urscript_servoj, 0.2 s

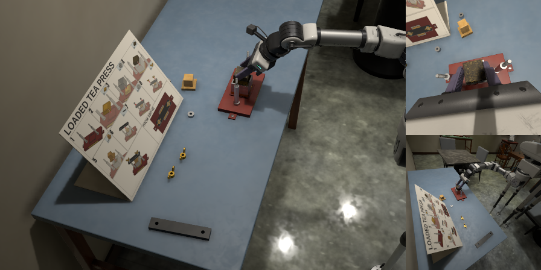R joints 81 88 -84 110 -103 59 21, 801 -175 108, 63 12 -77, 20 -98 0, 45. Torso joints 568. Base. Camera 315 787 1127, 35 -51 -78, -86 -51 -6
servoj([1.4073, 1.5400, -1.4657, 1.9258, -1.8002, 1.0270, 0.3736])
rq_move(151)
set_torso([0.568])
set_base([0.000, 0.000, 0.0000])

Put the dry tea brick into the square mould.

rq_move(165)
